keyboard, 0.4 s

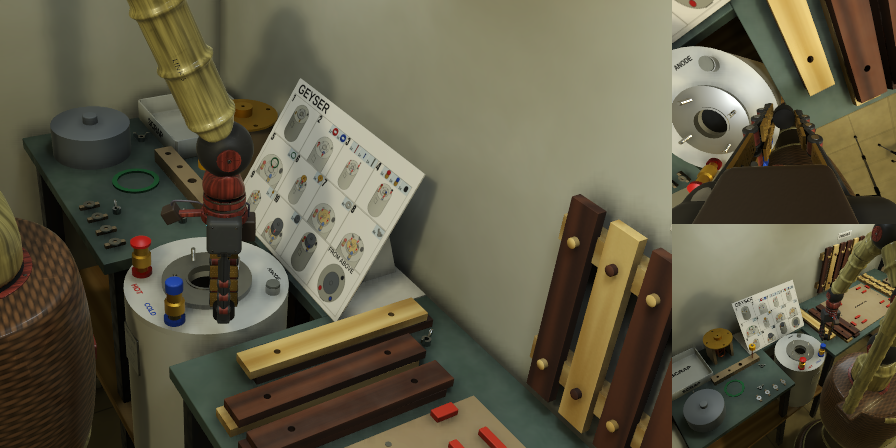R -117 895 1153, 0 100 -2, 10 -2 -100, 33. Base. Camera 986, 4 54 84, 100 -7 0

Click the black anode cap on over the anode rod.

> d44 r5 w82 x9
